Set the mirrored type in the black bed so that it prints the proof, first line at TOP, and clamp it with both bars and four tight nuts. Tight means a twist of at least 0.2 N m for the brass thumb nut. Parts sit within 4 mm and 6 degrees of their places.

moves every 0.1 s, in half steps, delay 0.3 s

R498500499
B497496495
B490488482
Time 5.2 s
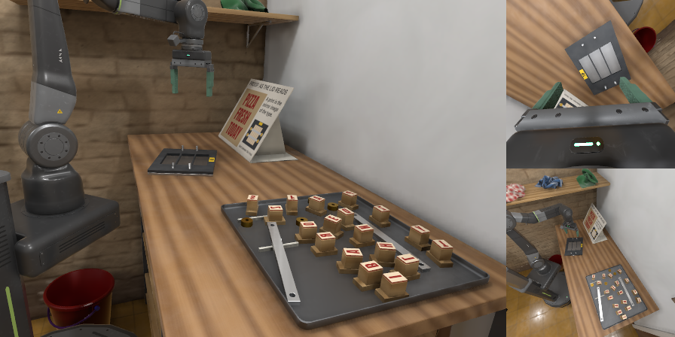C517 R455526527500600500406500534110e379447479

B480476465
B471466450
B465459440
B462456435
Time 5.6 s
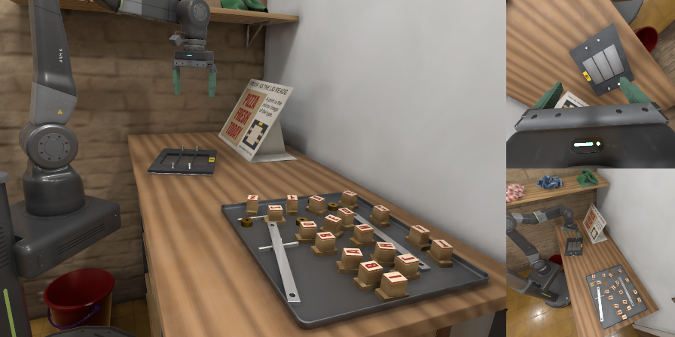C517 R461526518500600499408500539110e383447473

B463457437
B468462444
B475470455
B484481471
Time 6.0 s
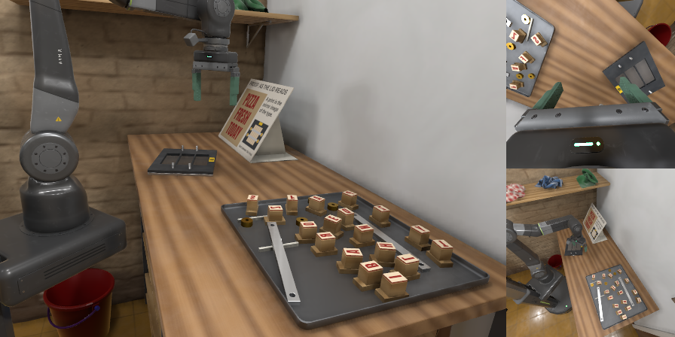C517 R482526477500600500417500555110e396447448

R497498506 B493491486
B496490488
B493479475
B487464458
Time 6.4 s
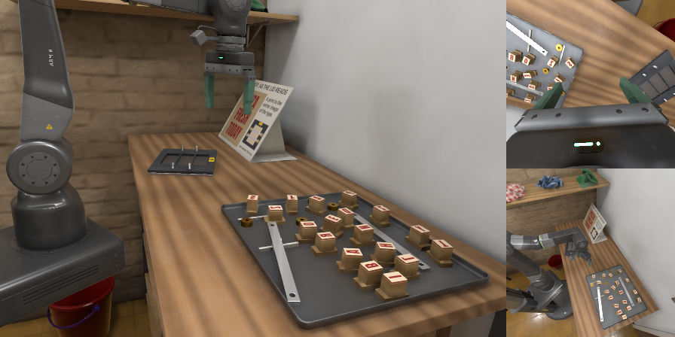C517 R489526455500600500422500563110e401447435

B482453444
B479447437
B478446435
B480450440
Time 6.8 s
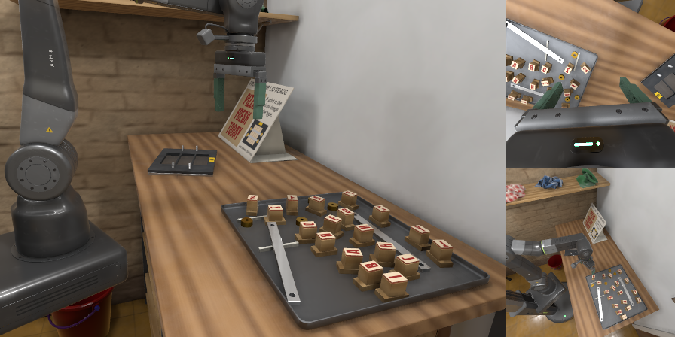C517 R502526425500600500432500573110e410447421

B483458449
B488469463
B494484480
hold
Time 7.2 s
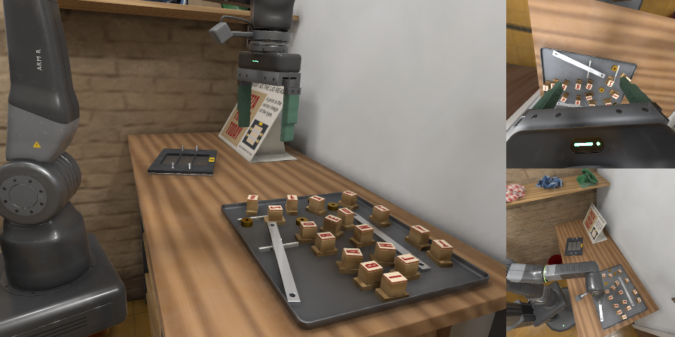C517 R511526389500600500444500583110e420447395

hold
hold
hold
hold
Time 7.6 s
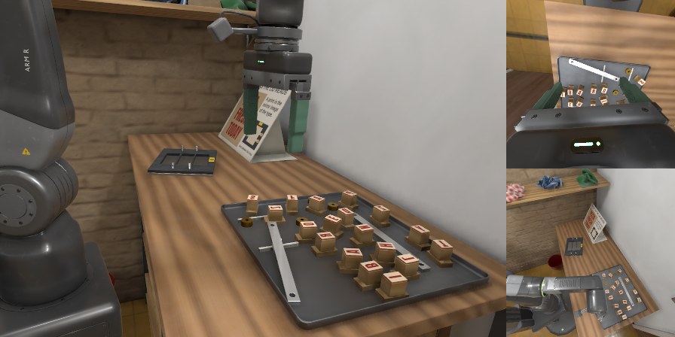C517 R511526382500600500447500584110e421447390

hold
R500502502500498500460
R515516505500492500460
R535532510500484500460
